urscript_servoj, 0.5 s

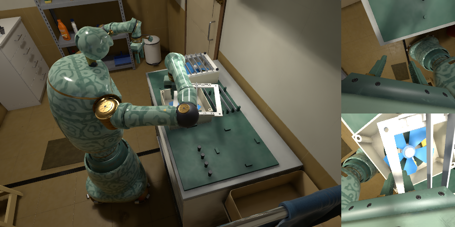R joints 117 46 -86 118 145 -121 58, 447 -182 980, 0 0 -100, 83 -55 0, 23. L joints 109 58 -73 122 155 -135 -106, 429 249 994, 0 0 -100, -69 -72 0, 60. Torso joints 212. Base. Camera 75 -841 1659, 31 61 -73, 87 -49 -4
servoj([2.0386, 0.8030, -1.4960, 2.0641, 2.5377, -2.1096, 1.0200]) # right
rq_move(201) # right
servoj([1.9063, 1.0090, -1.2741, 2.1361, 2.6975, -2.3579, -1.8577]) # left
rq_move(115) # left
set_torso([0.212])
set_base([0.000, 0.000, 0.0000])

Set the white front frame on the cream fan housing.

servoj([1.9152, 0.7043, -1.4370, 2.2064, 2.4473, -2.0716, 0.9412]) # right
rq_move(255) # right
servoj([1.9045, 1.0096, -1.2733, 2.1374, 2.6957, -2.3566, -1.8581]) # left
set_base([0.000, 0.000, 0.0002])
